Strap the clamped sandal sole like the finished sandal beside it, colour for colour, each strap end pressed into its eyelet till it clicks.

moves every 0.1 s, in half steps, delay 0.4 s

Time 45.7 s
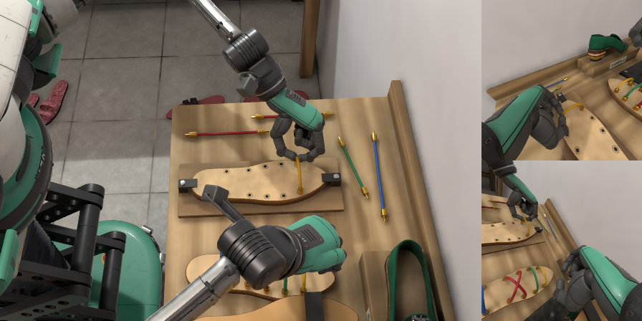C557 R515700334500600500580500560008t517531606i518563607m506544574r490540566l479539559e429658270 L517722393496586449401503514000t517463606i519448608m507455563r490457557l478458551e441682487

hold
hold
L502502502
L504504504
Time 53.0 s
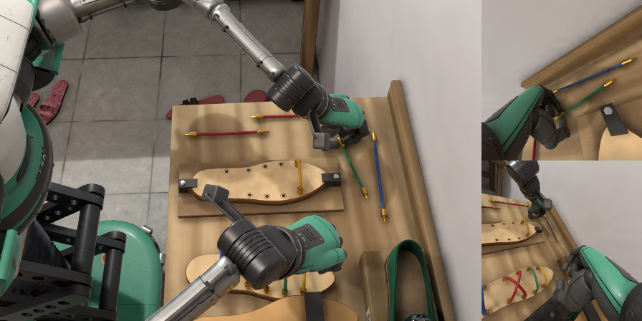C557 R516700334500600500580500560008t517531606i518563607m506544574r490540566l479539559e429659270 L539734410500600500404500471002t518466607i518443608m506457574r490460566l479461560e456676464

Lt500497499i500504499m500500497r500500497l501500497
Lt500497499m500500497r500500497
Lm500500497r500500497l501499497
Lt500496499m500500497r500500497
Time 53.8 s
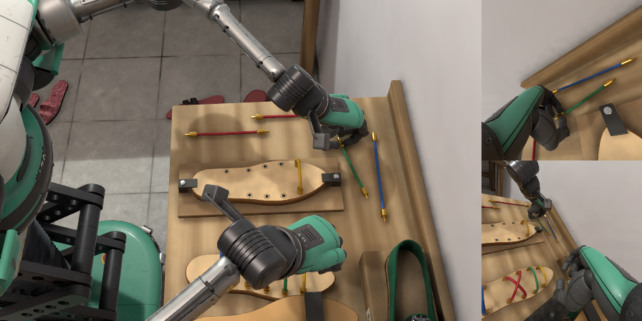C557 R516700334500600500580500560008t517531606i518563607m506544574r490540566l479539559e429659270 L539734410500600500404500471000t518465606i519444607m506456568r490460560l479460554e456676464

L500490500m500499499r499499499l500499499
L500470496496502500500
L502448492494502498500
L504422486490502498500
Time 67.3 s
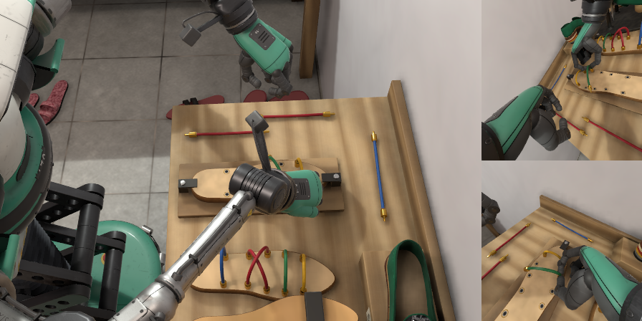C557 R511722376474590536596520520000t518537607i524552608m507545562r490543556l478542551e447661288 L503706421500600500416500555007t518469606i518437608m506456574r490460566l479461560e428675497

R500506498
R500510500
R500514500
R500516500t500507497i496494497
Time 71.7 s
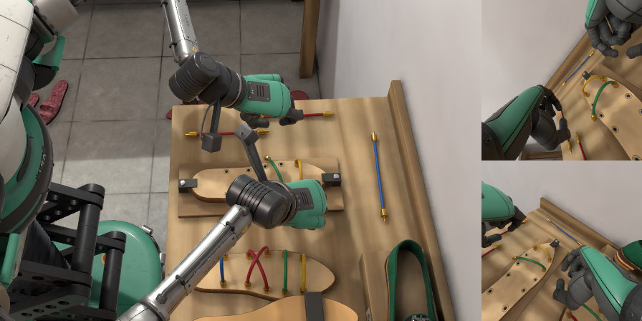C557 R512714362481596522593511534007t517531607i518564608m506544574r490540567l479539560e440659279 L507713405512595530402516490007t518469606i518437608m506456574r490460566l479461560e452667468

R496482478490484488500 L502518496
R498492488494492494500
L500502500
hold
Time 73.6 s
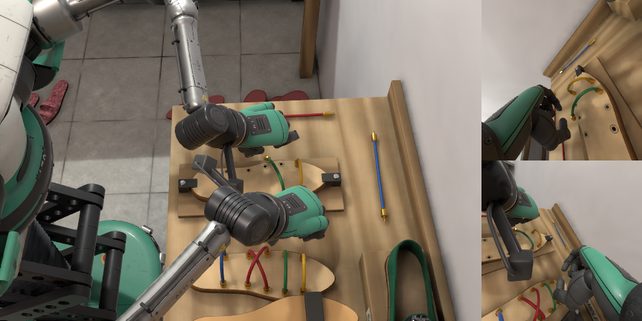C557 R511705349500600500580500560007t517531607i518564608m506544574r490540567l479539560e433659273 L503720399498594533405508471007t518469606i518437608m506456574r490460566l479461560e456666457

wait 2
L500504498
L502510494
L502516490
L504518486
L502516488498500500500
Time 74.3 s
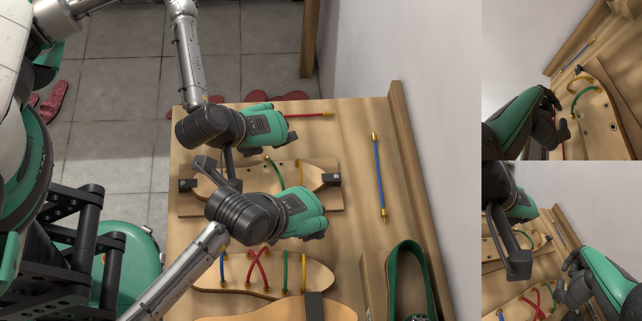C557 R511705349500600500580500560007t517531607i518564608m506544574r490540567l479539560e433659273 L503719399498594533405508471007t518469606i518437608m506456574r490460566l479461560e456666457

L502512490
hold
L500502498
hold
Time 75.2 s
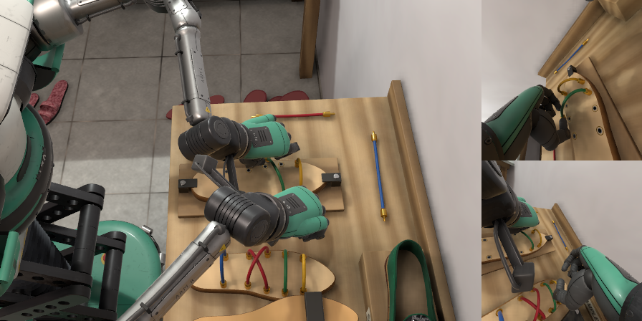C557 R511705349500600500580500560007t517531607i518564608m506544574r490540567l479539560e433659273 L504724396498595532405508470007t518469606i518437608m506456574r490460566l479461560e458668455

Lt500499500i500505500
Lt500499500i500505500
Lt500498500i501505500
Lt500496500i501505499
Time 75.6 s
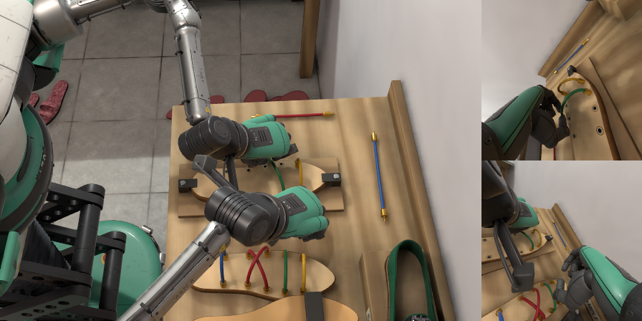C557 R511705349500600500580500560007t517531607i518564608m506544574r490540567l479539560e433659273 L504724396498595532405508471000t518464606i519443608m506456574r490460566l479461560e458668455

Lt500495499i501506498
Lt500499498i500502498
Lt500496497i501505497m500500499r500500499l500500499
Lt500494497i501507496m500500497r500500497l500500498
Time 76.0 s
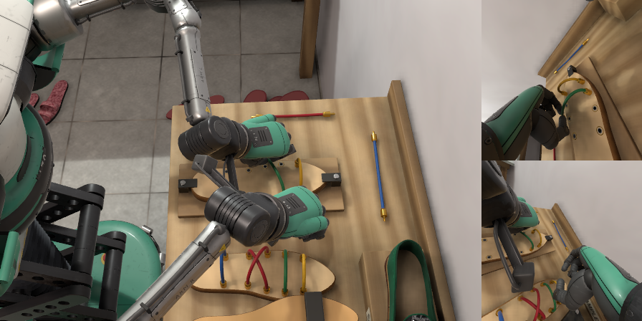C557 R511705349500600500580500560007t517531607i518564608m506544574r490540567l479539560e433659273 L504724396498595532405508470000t518464607i519447609m506456574r490460566l479461560e458668455

Lt500493497i501507496l501500497
Lt500494498i501506497m500500497r500500497
Lm500500497r500500497l500500498
Lm500500497r500499498l500499498
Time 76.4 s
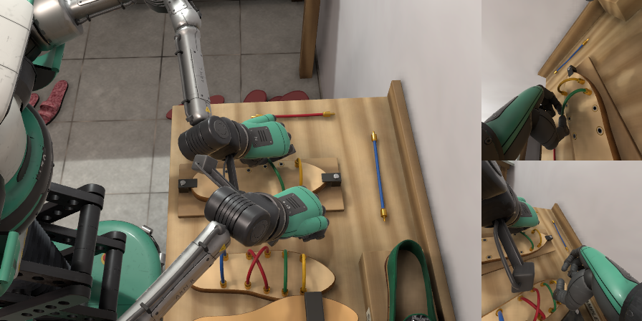C557 R511705349500600500580500560007t517531607i518564608m506544574r490540567l479539560e433659273 L504724396498595532405508470000t518464607i519447609m506456573r490460565l479461559e458668455

hold
Lr500499499
L500498500500502500500m500500499
L500494500496506502500
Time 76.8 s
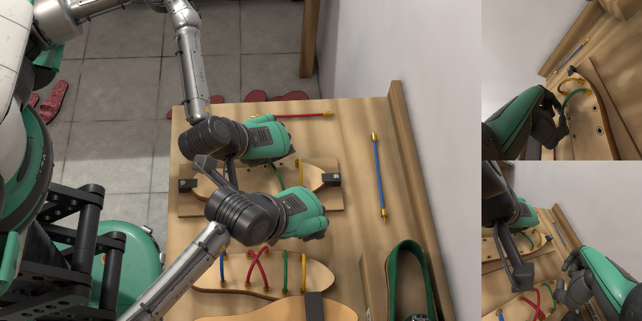C557 R511705349500600500580500560007t517531607i518564608m506544574r490540567l479539560e433659273 L504724396498595532405508470000t518463607i519447609m506456569r490460561l479460555e458668455

L502488500492514502500
L502482502488522504500
L504482502484528504500
L506486500482530506500
L510492498480530506500
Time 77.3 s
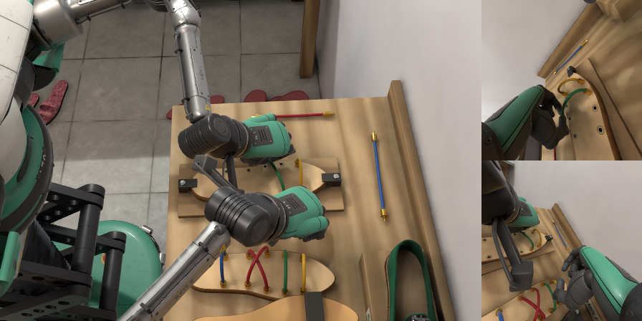C557 R511705349500600500580500560007t517531607i518564608m506544574r490540567l479539560e433659273 L504723396498595530403506475000t518463607i519447609m506456568r490459560l479460555e457668457

L512494496480532506500
L514496498482532506500e482512542
L512496498482532506500e482510538
L512496498482530506500
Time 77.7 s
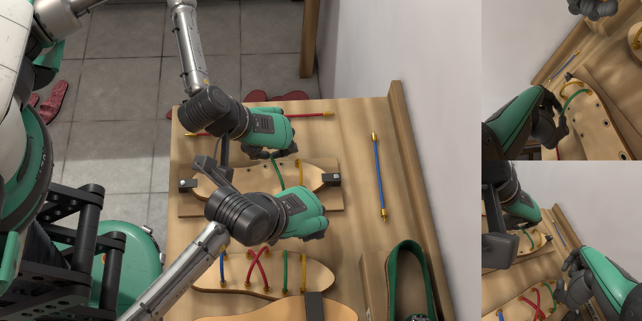C557 R511705349500600500580500560007t517531607i518564608m506544574r490540567l479539560e433659273 L506720395500599517400500497000t518463607i519447609m506456568r490459560l479460555e454669466

L514498496482530506500t500495497
L512498498484526504500
L510498498486518502500
L504498500492510502500
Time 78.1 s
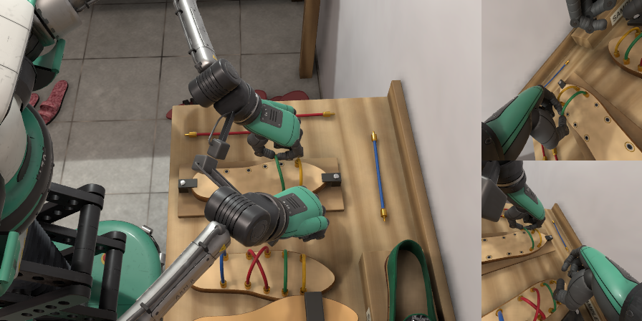C557 R511705349500600500580500560007t517531607i518564608m506544574r490540567l479539560e434659273 L508720394498600505402497519000t518463607i519447609m506456568r490459560l479460555e450672474

L502498500
L500498500498502500500
hold
hold
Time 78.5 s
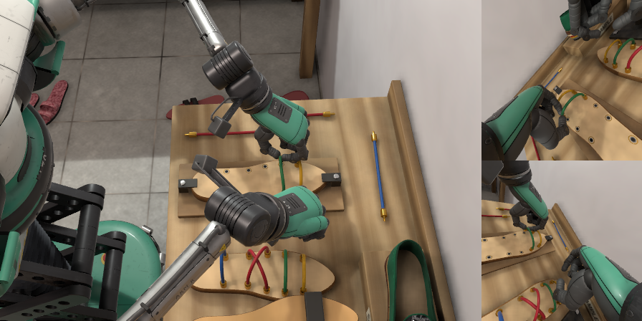C557 R511705349500600500580500560007t517531607i518564608m506544574r490540567l479539560e433659273 L510720394496600498405497530000t518464607i519448609m506456568r490459560l479460555e448675478

hold
hold
hold
L498502494500498506500
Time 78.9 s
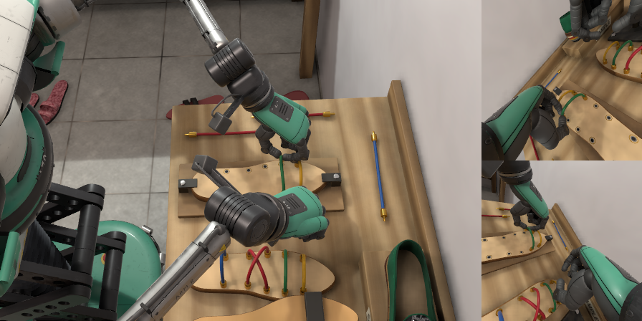C557 R511705349500600500580500560007t517531607i518564608m506544574r490540567l479539560e433659273 L510720394496600497405497531000t518464607i519448609m506456568r490459560l479460555e448675478

L498504490500496512500
hold
L500502496
L498504500
L498506500
L500508500t500494497i501506496r500499499l500500499
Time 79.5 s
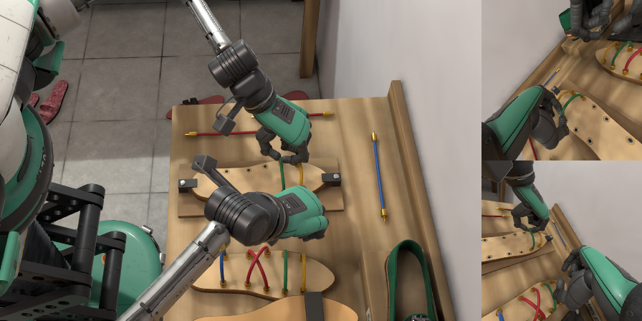C557 R511705349500600500580500560007t517531607i518564608m506544574r490540567l479539560e433659273 L510720392491600497405492529000t518464607i519448609m506456568r490459560l479460555e449675476

L500508500t500493497m500500499r500499498
L500506504490496500500t500494497m500500498l500499498
L498502508478494500500i501505497m500500499l500500499
L500502510470492498500
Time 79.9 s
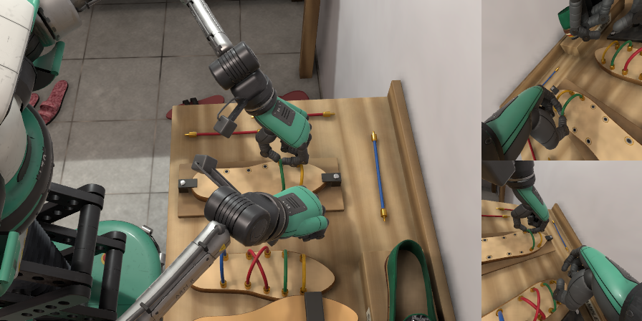C557 R511705349500600500580500560007t517531607i518564608m506544574r490540567l479539560e433659273 L510721392491600497405492529000t518464607i519448609m506456568r490459560l479460555e450676476

L500502510468492498500m500500501r500500501l500500501e472518538
L500502510468492498500
L498502510470492500500
L498502508480494500500
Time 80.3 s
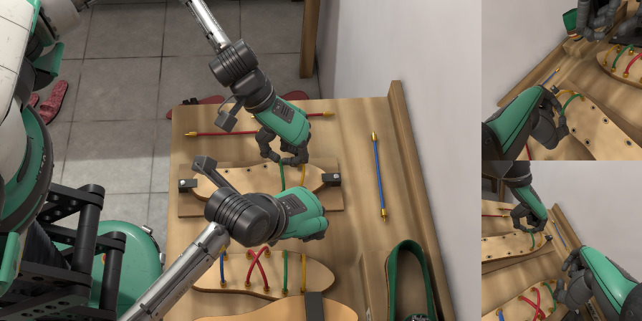C557 R511705349500600500580500560007t517531607i518564608m506544574r490540567l479539560e433659273 L510722393492599485404496527000t518464607i519448609m507456566r490458559l478460553e447679480

hold
hold
hold
hold
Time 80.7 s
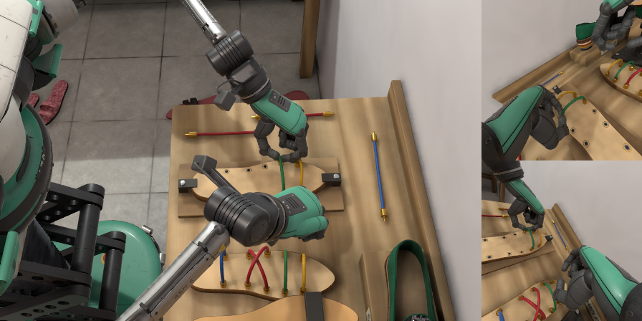C557 R511705349500600500580500560007t517531607i518564608m506544574r490540567l479539560e433659273 L510722394495594466402502522000t518463607i519448609m507456567r490458560l478459554e441682487

hold
hold
L502500500
L504502502
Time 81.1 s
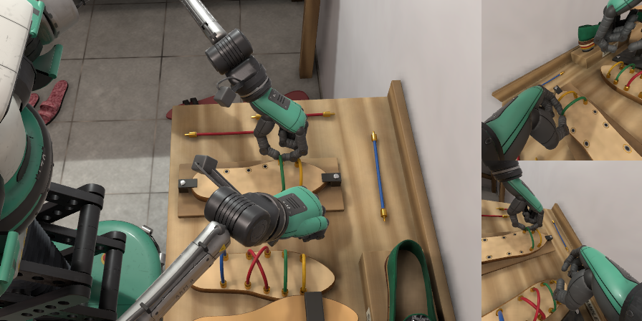C557 R511705349500600500580500560007t517531607i518564608m506544574r490540567l479539560e433659273 L510722394495594466402502522000t518463607i519448609m507456567r490458560l478459554e441682487

L504506502
L502510502
L500514502
L500518502
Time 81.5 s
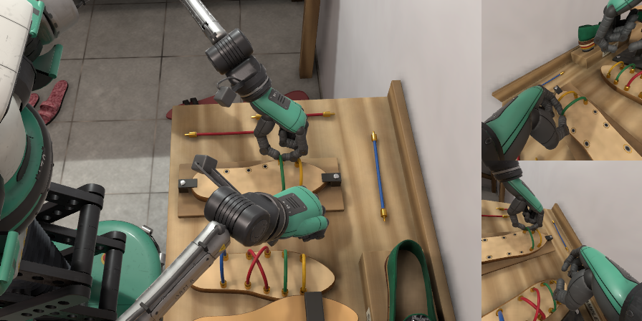C557 R511705349500600500580500560007t517531607i518564608m506544574r490540567l479539560e433659273 L510722394495594466402502522000t518463607i519448609m507456567r490458560l478459554e441682487

L500522502
L500526502
L500528502
L502528502
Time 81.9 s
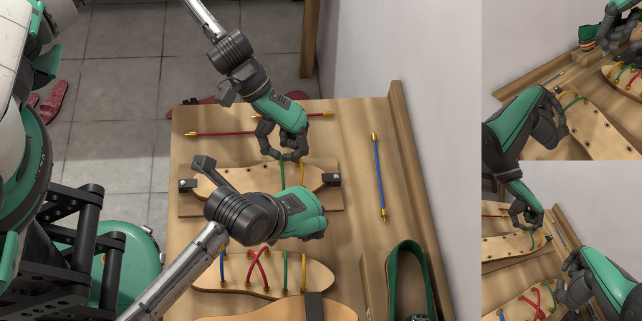C557 R511705349500600500580500560007t517531607i518564608m506544574r490540567l479539560e433659273 L510723394495594466402503522000t518463606i519448608m507456567r490458560l478459554e441683487

hold
hold
hold
L500514502t500495499m500500501
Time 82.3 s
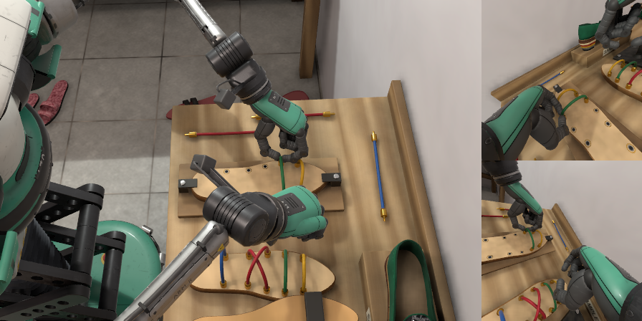C557 R511705349500600500580500560007t517531607i518564608m506544574r490540567l479539560e433659273 L510724394496594465402504522000t518464606i519448607m507456567r490458560l478459554e441683487

L500504502t500498500i500501500m500500502r500501502l501500501
L500500500t500504500i499493500m500499503r499500503l500500502
L500498500t500507501i499488500m500499504r499499504l501502504
L500496502t500508501i499487500m500500502r500499503
Li498487501m500500502r500500502l501501503
L506492506t500502500i498488502m500500502l500500502
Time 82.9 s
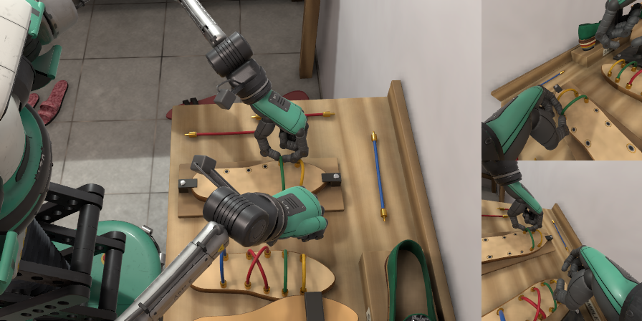C557 R511706349500600500580500560007t517531607i518564608m506544574r490540567l479539560e433659273 L510724394495594466402503522000t518464606i519447607m507456569r490459561l479459555e441683487

L508488510i498489503r500501501
L510482520i498490503
L510480524500502500500i499494502m500501501r500501501
L510480526502506498500i500502500r500501501
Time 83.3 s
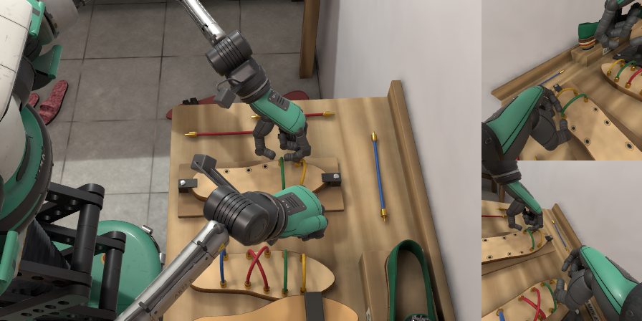C557 R511705349500600500580500560007t517531607i518564608m506544574r490540567l479539560e433659273 L509724395495594466402502522010t518472607i518439605m507455572r490458564l479461559e441683488

L512484526502514496500i501505499
L520490528506528494500i501506499
L526498532508540492500e500500500
L530500534510550490500e504502496
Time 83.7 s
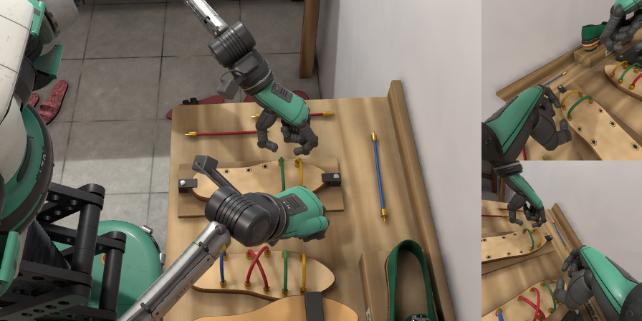C557 R511705349500600500580500560007t517531607i518564608m506544574r490540567l479539560e433659273 L512720399494594466403503523014t518472607i517429609m507456574r490460566l479461560e439682489

L532500536510552488500
L532498534512554486500
L532498534512554486500
L532500536512556488500
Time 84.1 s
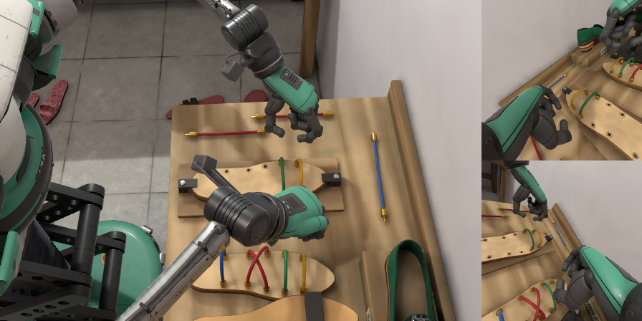C557 R511705349500600500580500560007t517531607i518564608m506544574r490540567l479539560e433659273 L516719405491596473412505547011t518472607i518434608m507456574r490460566l479461560e439682489

L532502536512556488500
L530500536512556488500
L530500536512554486500
L530504534510550488500
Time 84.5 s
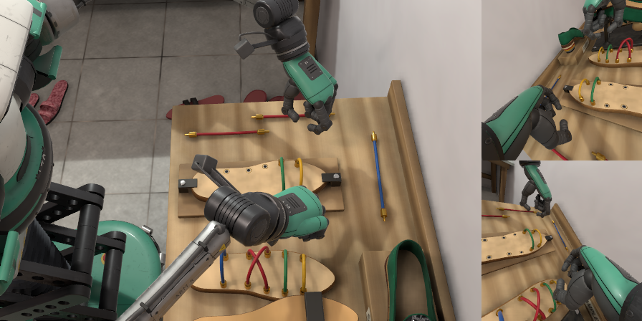C557 R511705349500600500580500560007t517531607i518564608m506544574r490540567l479539560e433659273 L521719412491598482432507573011t518472607i518434608m507456574r490460566l479461560e443685485

L528510532510546488500
L522522528510538492500
L518532524508528494500
L516540520506520494500
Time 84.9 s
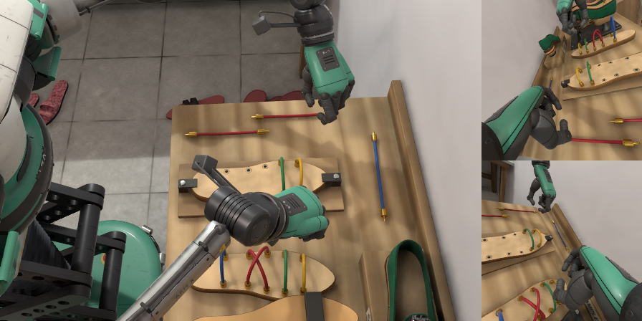C557 R511705349500600500580500560007t517531607i518564608m506544574r490540567l479539560e433659273 L528719421495600493469505595011t518472607i518435608m507456574r490460566l479461560e450685476

L514538516504516496500
L510530512502512498500
L506520508502506498500
L502510504
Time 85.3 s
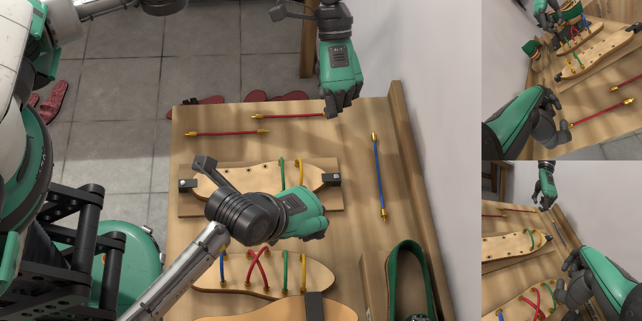C557 R511705349500600500580500560007t517531607i518564608m506544574r490540567l479539560e433659273 L532724425498600498489501599011t518472607i518435608m507456574r490460566l479461560e454686468

hold
hold
hold
hold
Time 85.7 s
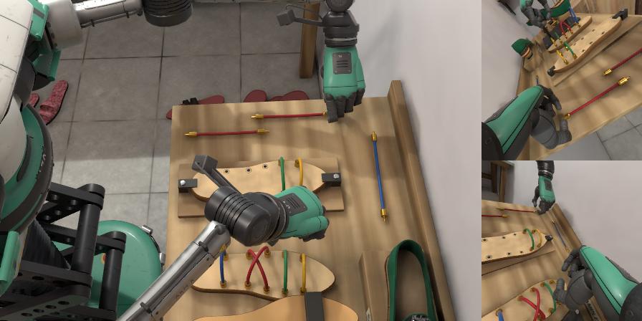C557 R511705349500600500580500560007t517531607i518564608m506544574r490540567l479539560e433659273 L534729427500600500496500600011t518472607i518435608m507456574r490460566l479461560e456687465

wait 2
L498502500
L498506498500502500500
L498510498e500498502
L498510496
L498510498
L500510498
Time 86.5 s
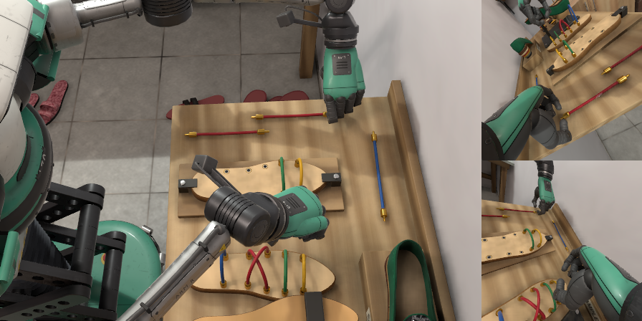C557 R511705349500600500580500560007t517531607i518564608m506544574r490540567l479539560e433659273 L534730427500600500496500600011t518472607i518435608m507456574r490460566l479461560e456688465

L500512500
L500510500
L500508500
L500506500
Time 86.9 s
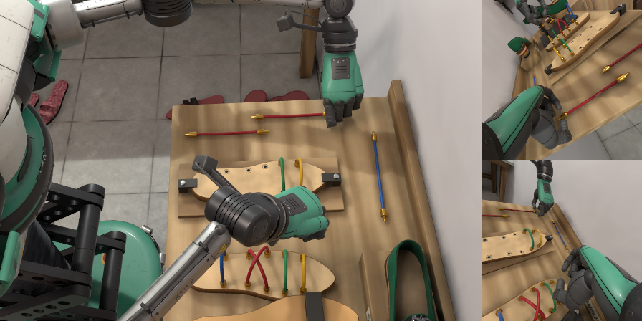C557 R511705349500600500580500560007t517531607i518564608m506544574r490540567l479539560e433659273 L534732427500600500497500600011t518472607i518435608m507456574r490460566l479461560e456688465

L498508500
L498508502t500502500
L500498500t500499499i500502499r500500499l500500499
L500498500t501497499i501505499m500500497r500500497l501500497
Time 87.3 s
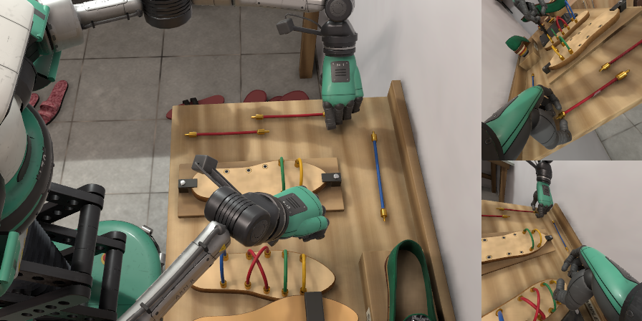C557 R511705349500600500580500560007t517531607i518564608m506544574r490540567l479539560e433659273 L534734427500600500497500600011t518472607i518435607m507456574r490460566l479461560e456689465

Lt500494498i501506498
Lt501494498m500500497r500500497l501499497
Lt500495499m500500497r500500497l501500497
Lm500500497l500500498
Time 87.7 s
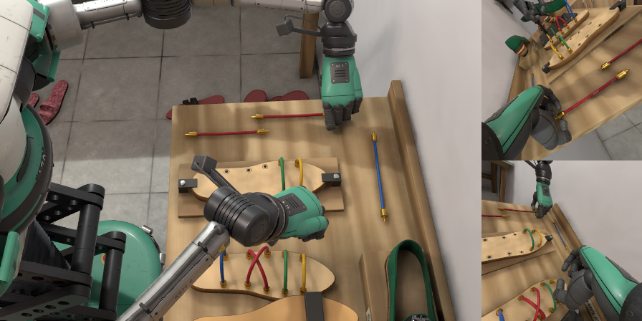C557 R511705349500600500580500560007t517531607i518564608m506544574r490540567l479539560e433659273 L534734427500600500497500600009t518471606i518437607m507456573r490460565l479461559e456689465

Lt500502503i500500503m499500504r500500504l500501504
L500502500t500502502i500502503
Lt500503502
Li500504500m500500502
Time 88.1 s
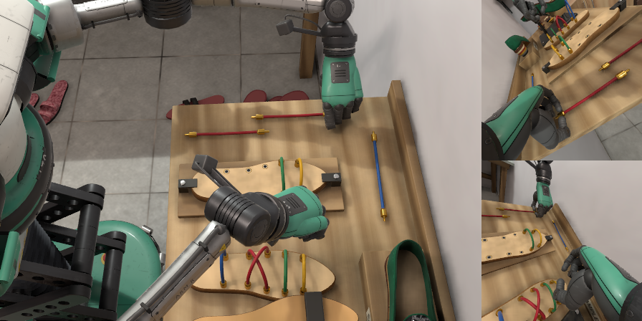C557 R511705349500600500580500560007t517531607i518564608m506544574r490540567l479539560e433659273 L534734427500600500497500600001t518464604i519441605m507456569r490460561l479461555e456689465

Li500505500
hold
Lt500497499i500501499
L500504502t500495498i500502498m500500497r500500497l500499498
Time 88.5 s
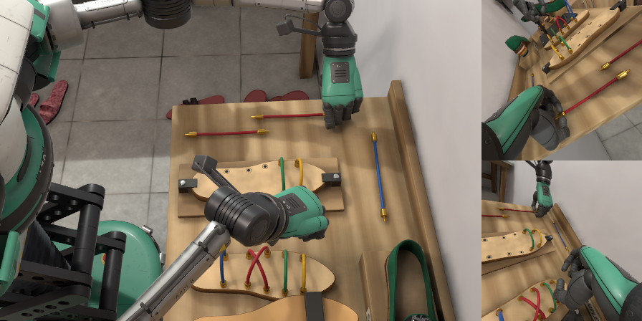C557 R511705349500600500580500560007t517531607i518564608m506544574r490540567l479539560e433659273 L534734427500600500497500600003t518467607i519442608m506457574r490460566l479461560e456689465

Ll501500497
Lt500496498m500500497r500500497l501500497
Lm500500497r500500497l501500497
Lm500500497r500500497
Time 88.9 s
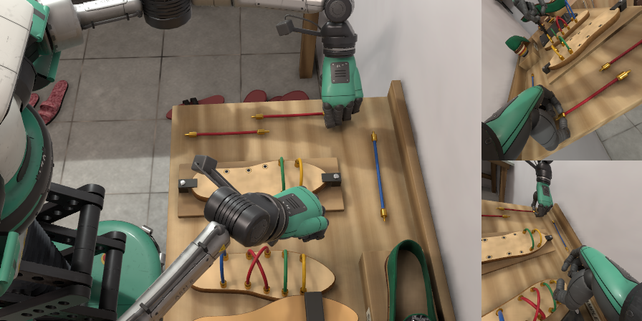C557 R511705349500600500580500560007t517531607i518564608m506544574r490540567l479539560e433659273 L534734427500600500497500600002t518467607i519444607m506457574r490460566l479461560e456689465

Lm500500497r500500497l500500498
hold
Lm500500497r500499498l500499498
hold
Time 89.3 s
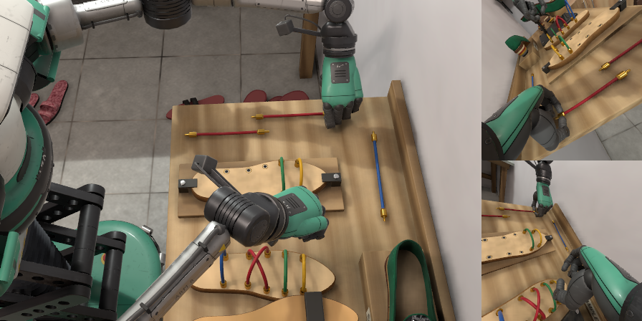C557 R511705349500600500580500560007t517531607i518564608m506544574r490540567l479539560e433659273 L534734427500600500497500600000t518466606i519444607m506457570r490460562l479461556e456689465

hold
L500498500m500499499r499499499l500499499
L498492500500498500500
L494476500498494500500
L490456502496490502500
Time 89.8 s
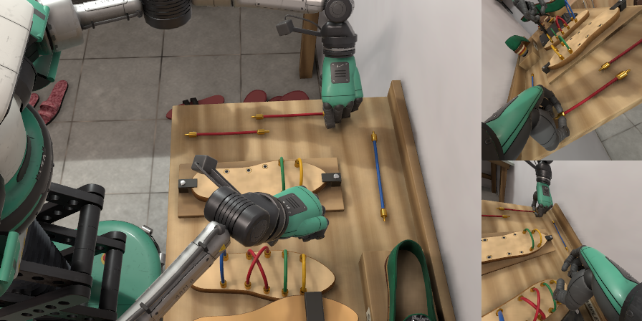C557 R511705349500600500580500560007t517531607i518564608m506544574r490540567l479539560e433659273 L534734427500600500497500600000t518465606i519444607m506457566r490459559l479460553e456689465

L482434500494482504500
L476418500494476506500
L468400500492470506500e468468556
L464388500490466508500e464462556
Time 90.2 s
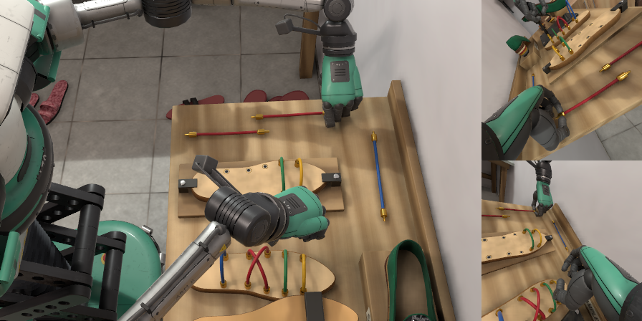C557 R512705349500600500580500560007t517531607i518564608m506544574r490540567l479539560e434659273 L533730427499600499493501600001t518465606i519444607m506456565r490459558l478459552e454688468

L460384500488462508500
L460388498488460508500
L462400492488458508500
L462418484488458510500
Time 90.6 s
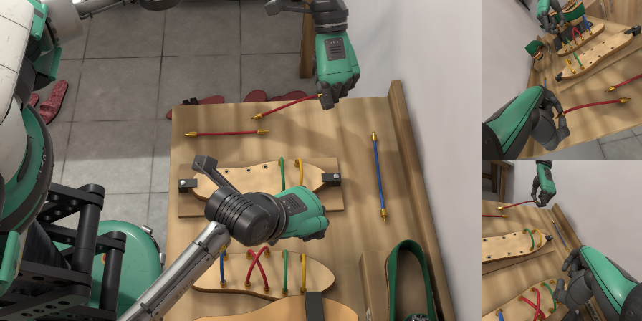C557 R511705349500600500580500560007t517531607i518564608m506544574r490540567l479539560e433659273 L527711427496600493473505596001t518465606i519444607m506456565r490459558l478459552e448682478

L462440474486456512500t501497499i501504498r500499499
L464458468486454510500e468482530
L466480460486452510500e468484528
L468490454486450510500
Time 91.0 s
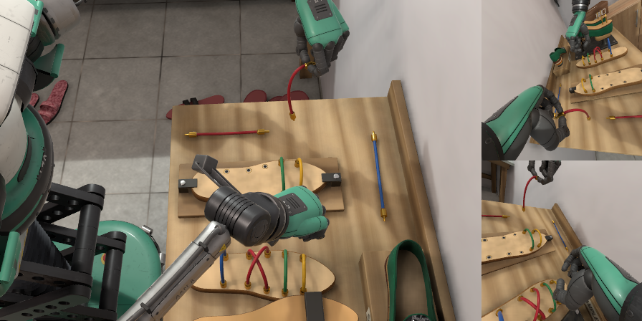C557 R511705349500600500580500560007t517531607i518564608m506544574r490540567l479539560e434659273 L519691425494599484447510584001t518465606i519444607m506456565r490459558l478459552e441677487

L468498450484450512500
L468500448484450512500
L466500450484450512500
L466500450486450510500
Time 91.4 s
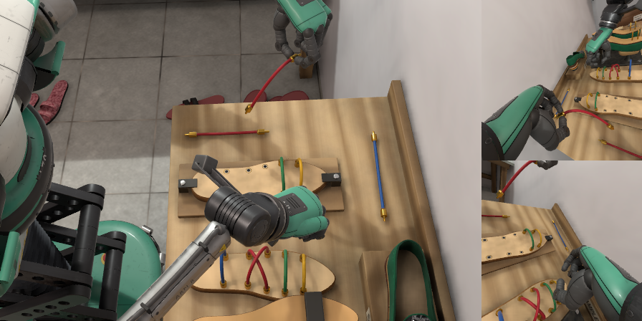C557 R511705349500600500580500560007t517531607i518564608m506544574r490540567l479539560e433659273 L513686417495596473422513561001t518466606i519444607m506456565r490458557l478459552e435674492

L466500450486450510500
L468500448486450512500
R498500504502504500500 L468502448486450512500e516470480
R496500512504508498500 L470502450486452510500
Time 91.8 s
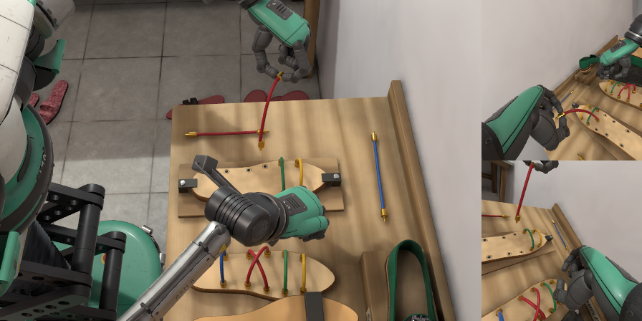C557 R511705349500600500580500560007t517531607i518564608m506544574r490540567l479539560e434659273 L507686407499593464406511533001t518466606i519444607m506456565r490458557l478459552e433672494

R490500524508514498500 L472506456488458510500
R484502534510520496500 L476512464490464508500
R482504544514526496500 L482516474492472506500
R480504550516530496500 L488516482494480504500
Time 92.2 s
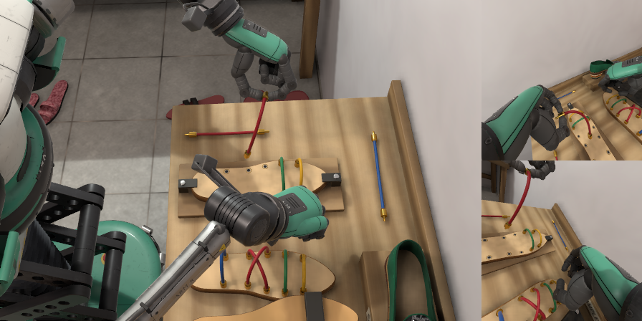C557 R511705350500600501581499558007t517531607i518564608m506544574r490540567l479539560e433659273 L501686395508589455400506494001t518466606i519444607m506456565r490458557l478459552e435667490

R480502548516528496500 L492514490
R482502542514526496500e506484514 L496512496500496502500
R488502530510518498500e504484512 L498508498
R492502520508512498500
